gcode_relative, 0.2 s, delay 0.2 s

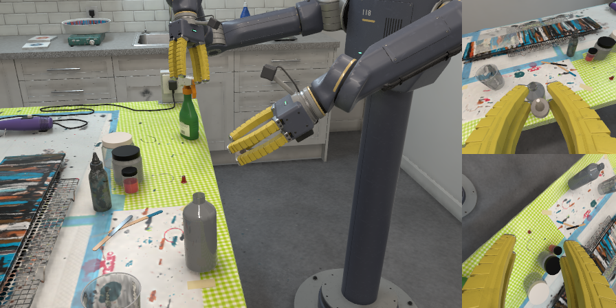R 677 -202 289, 24 42 -88, 93 16 33, 72. L 838 188 260, 62 -55 -56, -67 -75 0, 27. Camera 1333 784 610, -57 -71 -42, -78 63 -1

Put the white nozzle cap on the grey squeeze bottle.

T1 G91 G1 X2.9 Y1.0 Z-0.4 A-0.9 B0.2 C0.4 S70.6
T2 G91 G1 X8.8 Y-1.1 Z-9.1 A0.0 B0.0 C0.0 S18.6
